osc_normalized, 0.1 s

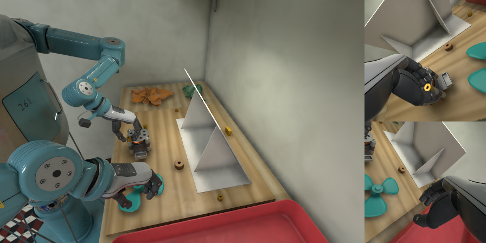R 429 -308 166, 0 0 -100, 92 39 0, 32, tips 15 23 124, 24 70 125, 6 70 126. L 389 -33 115, 0 0 -100, -97 -22 0, 20, tips 15 -29 124, 24 -64 125, 6 -64 125. Base. Camera 482 -544 547, 16 79 -60, 98 -20 1

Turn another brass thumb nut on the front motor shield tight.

[0.000, 0.000, 0.000, 0.000, 0.000, 0.000, 0.34, 0.000, 0.000, 0.000, 0.000, 0.000, 0.000, 0.000, 0.000, 0.000, 0.000, 0.000, 0.000, 0.000, 0.000, 0.000, 0.61, 0.000, -0.012, 0.000, 0.000, 0.017, -0.001, 0.000, 0.016, 0.000, 0.000, 0.000, 0.000]
